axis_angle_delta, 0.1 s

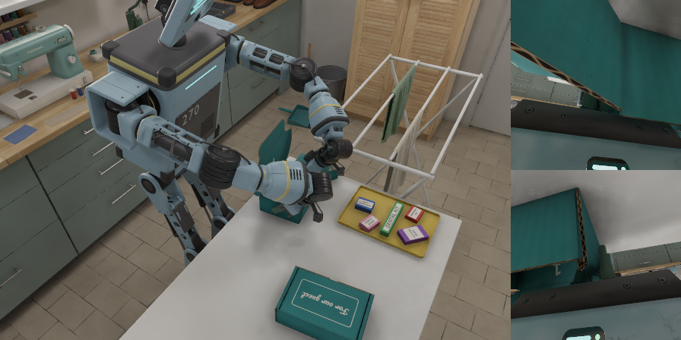R 438 -96 37, -67 0 -74, 1 -100 0, 12. L 426 113 19, -64 -1 -77, 2 -100 0, 2. Base. Camera 841 -916 998, -38 65 -66, 88 48 -4

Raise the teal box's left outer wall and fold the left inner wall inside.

right position: -0.2 0.0 -1.6; rotation: -0.81 0.54 0.22 0.3; gripper: 0.9
left position: 0.1 -0.1 -0.2; rotation: -0.18 -0.94 0.29 0.8; gripper: 0.0
base: 0.0 0.0 0.0
